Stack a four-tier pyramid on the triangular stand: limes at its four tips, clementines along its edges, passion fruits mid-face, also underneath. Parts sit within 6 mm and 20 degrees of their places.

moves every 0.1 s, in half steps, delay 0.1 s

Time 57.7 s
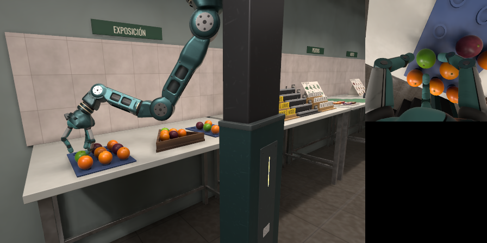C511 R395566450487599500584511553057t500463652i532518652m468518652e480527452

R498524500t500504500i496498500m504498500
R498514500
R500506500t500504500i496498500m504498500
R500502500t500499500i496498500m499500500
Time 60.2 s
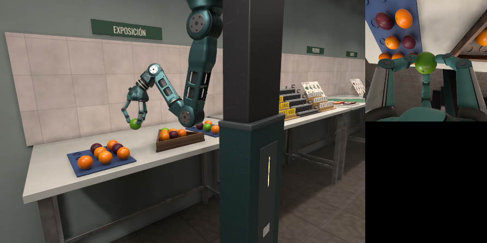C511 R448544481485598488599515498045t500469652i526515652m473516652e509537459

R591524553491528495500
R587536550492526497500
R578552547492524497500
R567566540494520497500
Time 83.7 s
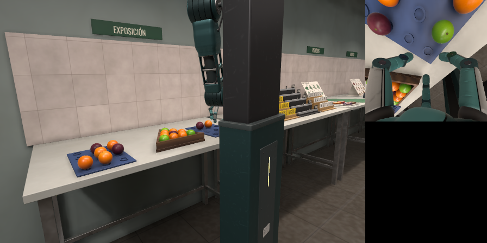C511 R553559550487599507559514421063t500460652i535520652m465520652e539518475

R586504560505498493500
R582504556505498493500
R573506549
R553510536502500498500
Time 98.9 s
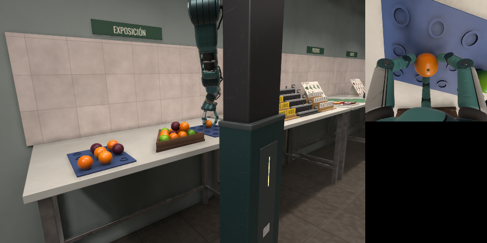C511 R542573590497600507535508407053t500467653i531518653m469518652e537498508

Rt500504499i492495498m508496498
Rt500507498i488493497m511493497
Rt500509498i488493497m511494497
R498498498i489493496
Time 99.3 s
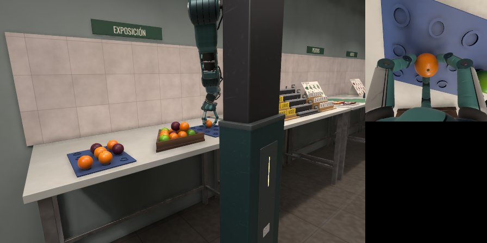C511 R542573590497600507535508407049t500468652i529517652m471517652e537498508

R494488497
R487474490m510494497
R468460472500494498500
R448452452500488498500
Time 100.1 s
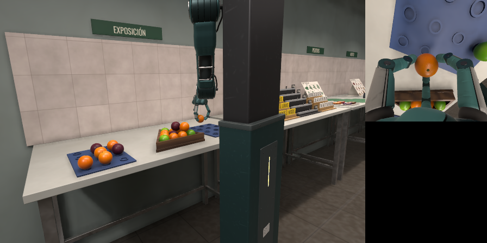C511 R525560575500600508549507413048t500469652i528516652m472516652e528512491

R417478434501472494500
R415480432501472494500
R415482430499474494500
R413486430500474496500
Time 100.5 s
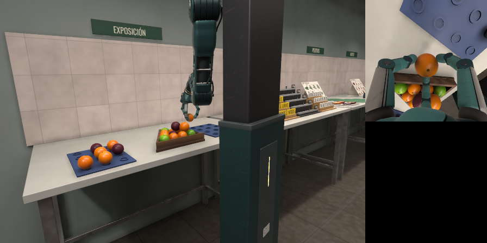C511 R507555560503599510565505425048t500469652i528516652m472516652e522518479

R413488432500474496500i490493497m509493497
R415490434499474494500i490493497m509493497
R417494432501476494500i490493497m509493497
R419500431501480496500i490493496m509493496
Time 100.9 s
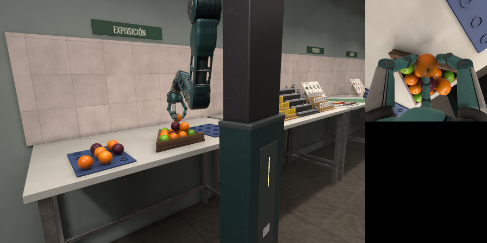C511 R489553545506599511579502439048t500469652i528516652m472516652e517521470

R434514440500486498500i490493496m509493497
R454524451i490493496m509493497
R478528470498498500500i490493496m509493497
R496526486i490493497m509493497
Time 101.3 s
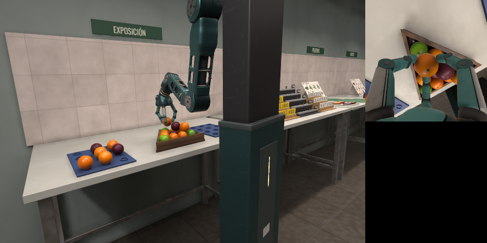C511 R476556532507599512584500446048t500469652i528516652m472516652e516522462

R503520494i490492497m509492497
R503514496t500505498i493494498m507494498
R502508498t500502499i497498499m502498499
R500502500t500499500i500500499m499500500
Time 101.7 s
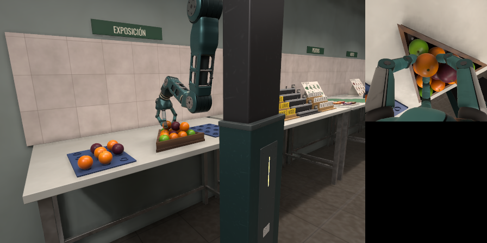C511 R477560531507599511584500446048t500468652i529517653m471517652e517523460

Rt500499500i501501500m499501500
Rt500498500i501501500m499501500
Rt500498500i502501500m498501500
Rt500498500
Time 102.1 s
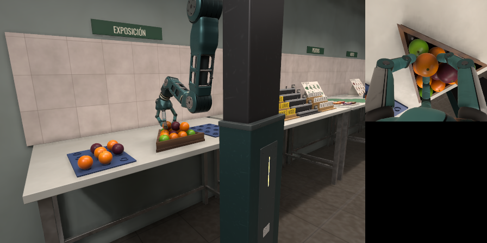C511 R476560531507599511584500446053t500466652i530518653m469518652e517523459

hold
Rt500499500
Rt500499500
Rt500499500
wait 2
R500486498
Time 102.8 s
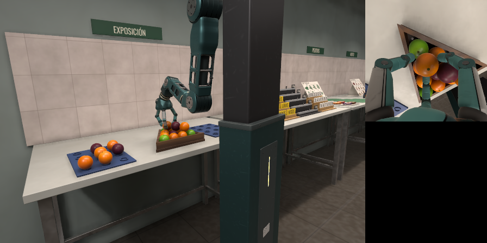C511 R476560531507599511584500446057t500464652i532518652m468518652e517523459

R496470497500498500500t500498500i502501500m498501500
R487448490500496500500
R473436481498492500500
R454444467496484500500
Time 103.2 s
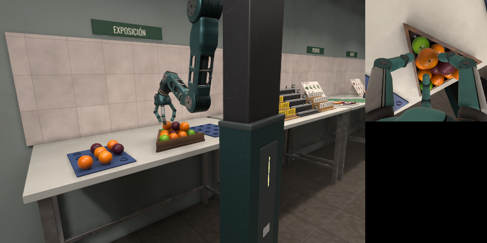C511 R474552529507599512585500448060t500462652i533519653m467519652e516523461

R434462454494476499500
R419484446492470499500
R414504442492468499500
R412516440492468499500
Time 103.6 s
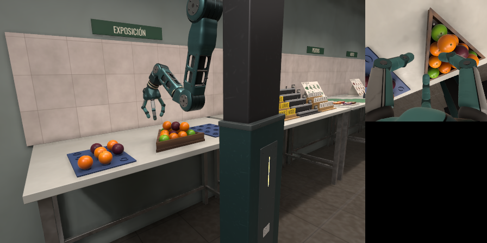C511 R459545519505599508594498465061t500462652i534519653m466519652e510521464

R414520442492468501500
R414522442492468501500
R414524442492470501500
R414524442490470501500
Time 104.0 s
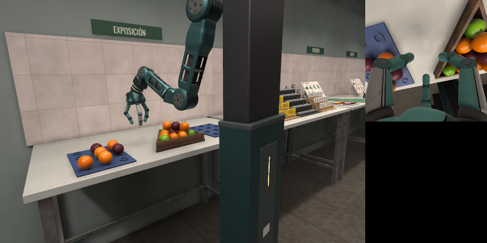C511 R440550506505600504599495489061t500462652i534519653m466519652e503520464

R414524444492468501500
R414524444492468501500
R414524442492470501500
R414522442492470501500
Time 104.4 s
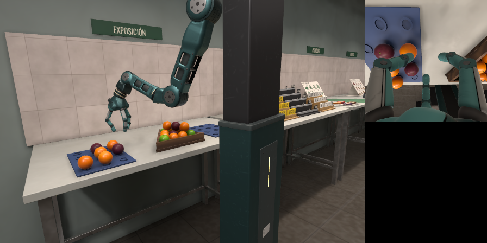C511 R422555493505600499599495513061t500462652i534519653m466519652e493516465

R414522442492470501500
R419520446494476501500
R427518451496484502500
R447514464496490502500
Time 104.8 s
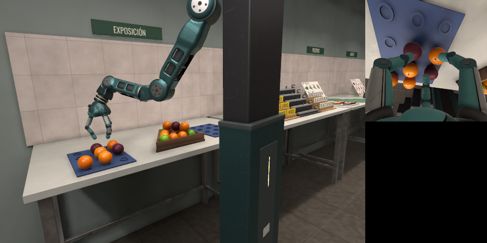C511 R403560480507600496594495533061t500462652i534519653m466519652e479510465

R469510480
R487504492
hold
hold
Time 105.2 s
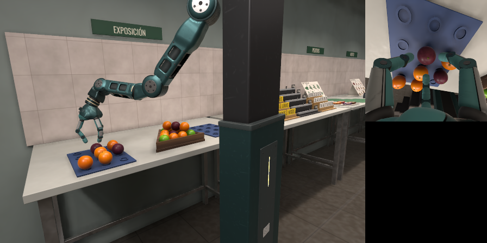C511 R397562476506600494593496535061t500462652i534519653m466519652e473505465

hold
hold
hold
R500516500
R502530500t500503500i498499500m502499500
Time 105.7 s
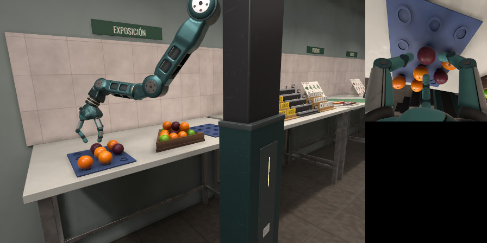C511 R397562476506600494594497535061t500462652i534519653m466519652e473506465

R502536500i496498499m503498499
R502534500t500506499i492495498m508495498
R500524500t500504500i497498500m503498500
R500514500t500504500i497498501m502499501
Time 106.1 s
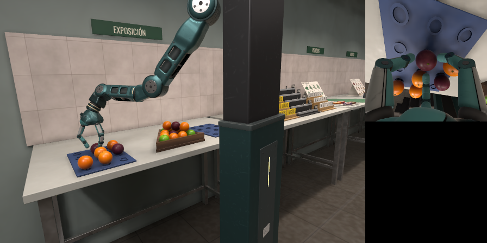C511 R398569476506600494594496535053t500465652i530517652m470517651e473506465

R500506500t500504500i502501501m498501501
Rt500499500i501500500
Rt500502500i495497499m505497499
Rt500506498i491495497m509495497
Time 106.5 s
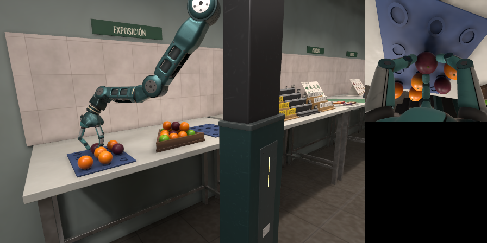C511 R398571476506600494594497535050t500468652i529517652m470517652e473505465

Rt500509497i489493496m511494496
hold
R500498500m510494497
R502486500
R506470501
